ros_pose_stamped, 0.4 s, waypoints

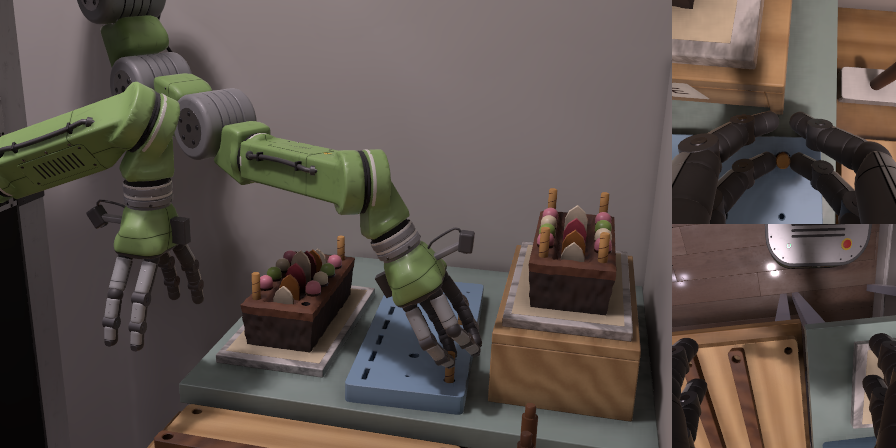R 338 -154 117, 0 0 -100, 0 100 0, 126, tips 18 -74 147, 18 74 147, -18 74 147, -18 -74 147. L 708 -27 75, 52 7 -85, 14 -99 0, 7, tips 18 11 147, 18 -12 147, -18 -14 147, -18 13 147. Base. Camera 919 -1035 587, -34 89 -32, 93 36 0
right_pose: {position: {x: 0.3378, y: -0.1539, z: 0.1165}, orientation: {x: 0.000, y: -1.000, z: 0.000, w: 0.001}}
right_gripper: {position: 0.1261}
right_thumb: {thumb_x: 0.0184, thumb_y: -0.0738, thumb_z: 0.1467}
right_index: {index_x: 0.0184, index_y: 0.0736, index_z: 0.1467}
right_middle: {middle_x: -0.0184, middle_y: 0.0736, middle_z: 0.1467}
right_ring: {ring_x: -0.0184, ring_y: -0.0736, ring_z: 0.1467}
left_pose: {position: {x: 0.7077, y: -0.0274, z: 0.0748}, orientation: {x: -0.959, y: -0.066, z: -0.275, w: 0.018}}
left_gripper: {position: 0.0074}
left_thumb: {thumb_x: 0.0184, thumb_y: 0.0115, thumb_z: 0.1467}
left_index: {index_x: 0.0184, index_y: -0.0119, index_z: 0.1468}
left_middle: {middle_x: -0.0184, middle_y: -0.0135, middle_z: 0.1465}
left_ring: {ring_x: -0.0184, ring_y: 0.0126, ring_z: 0.1467}
base: {forward: 0.0000, left: 0.0000, turn_left: 0.000}

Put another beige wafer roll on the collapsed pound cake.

right_pose: {position: {x: 0.3374, y: -0.1535, z: 0.1167}, orientation: {x: 0.000, y: -1.000, z: 0.000, w: 0.000}}
left_pose: {position: {x: 0.7077, y: -0.0274, z: 0.0748}, orientation: {x: -0.959, y: -0.065, z: -0.274, w: 0.017}}
left_gripper: {position: 0.0000}
left_thumb: {thumb_x: 0.0184, thumb_y: 0.0048, thumb_z: 0.1468}
left_index: {index_x: 0.0184, index_y: -0.0039, index_z: 0.1459}
left_middle: {middle_x: -0.0184, middle_y: -0.0110, middle_z: 0.1463}
left_ring: {ring_x: -0.0184, ring_y: 0.0097, ring_z: 0.1465}
